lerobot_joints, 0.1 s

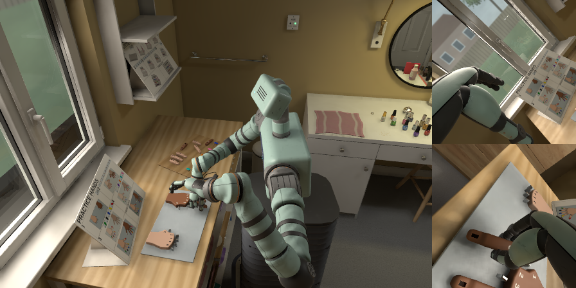R joints 37 27 -45 111 72 -94 22, 393 -26 818, -1 -15 -99, 35 93 -14, 4, tips 13 31 104, 18 45 105, 4 48 105. L joints -3 83 62 123 131 -90 37, 355 364 1250, 38 -18 -91, -82 38 -42, 81, tips 13 10 103, 18 -89 104, 3 -90 105. Torso joints 252. Base. Camera 220 1045 1930, 5 -82 -58, -100 -5 -3
{"right_j1.pos": 37.4, "right_j2.pos": 27.3, "right_j3.pos": -45.2, "right_j4.pos": 110.7, "right_j5.pos": 71.6, "right_j6.pos": -93.8, "right_j7.pos": 21.6, "right_grip.pos": 4, "right_thumb_x.pos": 13.3, "right_thumb_y.pos": 30.5, "right_thumb_z.pos": 103.7, "right_index_x.pos": 17.5, "right_index_y.pos": 45.2, "right_index_z.pos": 105.1, "right_middle_x.pos": 3.7, "right_middle_y.pos": 48.3, "right_middle_z.pos": 104.8, "left_j1.pos": -3.2, "left_j2.pos": 83.0, "left_j3.pos": 61.6, "left_j4.pos": 122.9, "left_j5.pos": 131.1, "left_j6.pos": -89.8, "left_j7.pos": 36.8, "left_grip.pos": 100, "left_thumb_x.pos": 12.8, "left_thumb_y.pos": 10.4, "left_thumb_z.pos": 103.3, "left_index_x.pos": 17.8, "left_index_y.pos": -89.1, "left_index_z.pos": 104.2, "left_middle_x.pos": 3.4, "left_middle_y.pos": -89.5, "left_middle_z.pos": 105.2, "t1.pos": 252.4, "forward.pos": 0.0, "left.pos": 0.0, "turn_left.pos": 0.0}

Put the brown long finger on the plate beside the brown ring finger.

{"right_j1.pos": 38.7, "right_j2.pos": 26.1, "right_j3.pos": -46.7, "right_j4.pos": 110.2, "right_j5.pos": 70.9, "right_j6.pos": -95.9, "right_j7.pos": 23.9, "right_grip.pos": 0, "right_thumb_x.pos": 14.1, "right_thumb_y.pos": 33.5, "right_thumb_z.pos": 102.8, "right_index_x.pos": 17.7, "right_index_y.pos": 42.9, "right_index_z.pos": 104.5, "right_middle_x.pos": 3.7, "right_middle_y.pos": 48.2, "right_middle_z.pos": 104.8, "left_j1.pos": -3.2, "left_j2.pos": 83.0, "left_j3.pos": 61.6, "left_j4.pos": 122.9, "left_j5.pos": 131.1, "left_j6.pos": -89.7, "left_j7.pos": 36.8, "left_grip.pos": 100, "left_thumb_x.pos": 12.7, "left_thumb_y.pos": 10.3, "left_thumb_z.pos": 103.3, "left_index_x.pos": 17.8, "left_index_y.pos": -89.1, "left_index_z.pos": 104.3, "left_middle_x.pos": 3.4, "left_middle_y.pos": -89.5, "left_middle_z.pos": 105.2, "t1.pos": 252.4, "forward.pos": 0.0, "left.pos": 0.0, "turn_left.pos": 0.0}
